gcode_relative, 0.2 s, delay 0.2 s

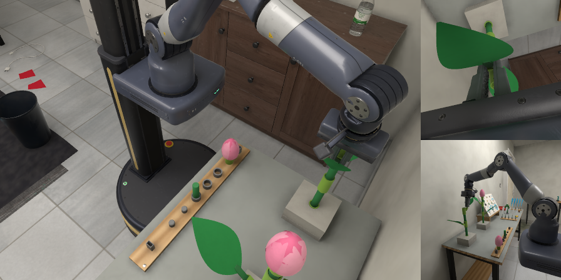R 627 -86 323, 0 24 -97, -100 0 0, 11. Base. Camera 641 -575 850, -38 52 -77, 79 61 2

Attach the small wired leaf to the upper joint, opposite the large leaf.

G91 G1 X0.0 Y0.0 Z0.0 A0.0 B0.0 C0.0 S23.8
